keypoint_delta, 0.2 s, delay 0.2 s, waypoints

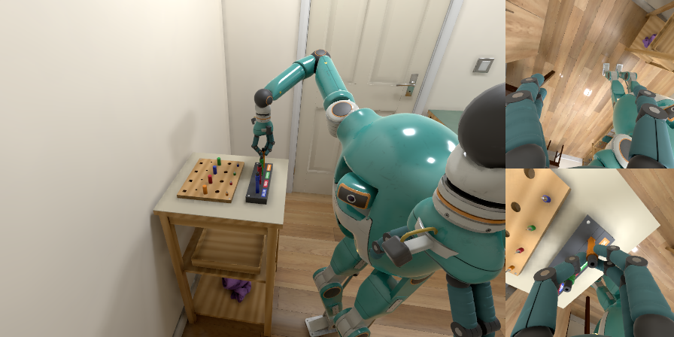R 39 566 979, 0 100 0, 83 0 56, 6, tips 0 -11 145, 12 13 146, -12 10 146. L 203 322 187, 0 100 0, -26 0 97, 126, tips 0 75 145, 12 -74 147, -12 -74 147. Base. Camera 1525, 0 55 83, 100 1 0

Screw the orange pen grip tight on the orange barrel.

R498500504502500520498500480t500506498i500494498m500497499 L499500500 B500500500
